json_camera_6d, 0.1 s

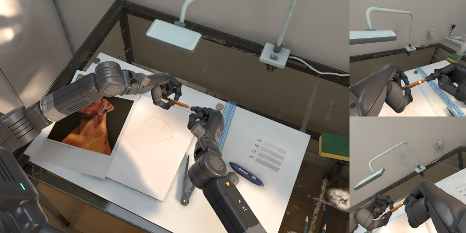R 54 -17 1046, -53 -42 74, 81 -51 30, 0, tips 21 44 81, 17 48 125, 6 44 74, -10 40 67, -22 38 59. L 4 -39 1084, 54 68 49, -53 73 -43, 0, tips 16 -35 106, 19 -55 108, 6 -45 62, -10 -43 56, -22 -42 51. Camera 1019, 0 -51 -86
{"right": {"position": [0.054, -0.017, 1.046], "rotation": [-0.250, -0.755, -0.606, 0.809, -0.507, 0.298], "gripper": 0.000, "thumb": [0.021, 0.044, 0.081], "index": [0.017, 0.048, 0.125], "middle": [0.006, 0.044, 0.074], "ring": [-0.010, 0.040, 0.067], "little": [-0.022, 0.038, 0.059]}, "left": {"position": [0.004, -0.039, 1.084], "rotation": [0.653, 0.021, -0.757, -0.526, 0.731, -0.434], "gripper": 0.000, "thumb": [0.016, -0.035, 0.106], "index": [0.019, -0.055, 0.108], "middle": [0.006, -0.045, 0.062], "ring": [-0.010, -0.043, 0.056], "little": [-0.022, -0.042, 0.051]}}

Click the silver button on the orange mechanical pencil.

{"right": {"position": [0.051, -0.017, 1.047], "rotation": [-0.249, -0.754, -0.608, 0.806, -0.509, 0.302], "gripper": 0.000, "thumb": [0.021, 0.044, 0.080], "index": [0.016, 0.047, 0.125], "middle": [0.006, 0.043, 0.074], "ring": [-0.010, 0.040, 0.066], "little": [-0.022, 0.038, 0.059]}, "left": {"position": [0.006, -0.038, 1.083], "rotation": [0.651, 0.021, -0.759, -0.529, 0.730, -0.433], "gripper": 0.000, "thumb": [0.020, -0.048, 0.099], "index": [0.022, -0.043, 0.101], "middle": [0.006, -0.045, 0.062], "ring": [-0.010, -0.043, 0.056], "little": [-0.022, -0.042, 0.051]}}
